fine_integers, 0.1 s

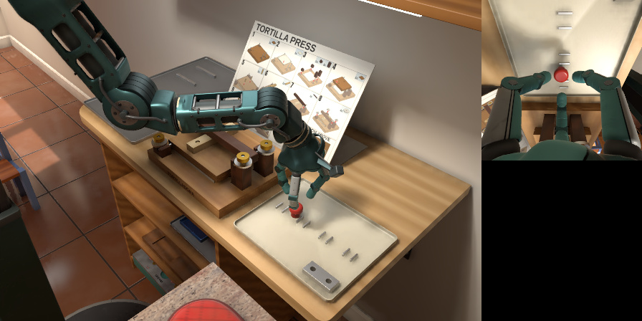R 431 -367 69, 0 0 -100, -83 56 0, 41, tips 0 -29 152, 25 14 152, -25 14 152. Base. Camera -172 -780 723, 57 55 -61, 69 -72 -1
43059,-36691,6921,14697,-27715,-8,4078,0,-2878,15236,2486,1435,15207,-2477,1430,15208,0,0,0

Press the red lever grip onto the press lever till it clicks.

43033,-36689,6578,14703,-27723,62,4093,0,-2888,15257,2502,1429,15201,-2419,1408,15222,6,0,-3
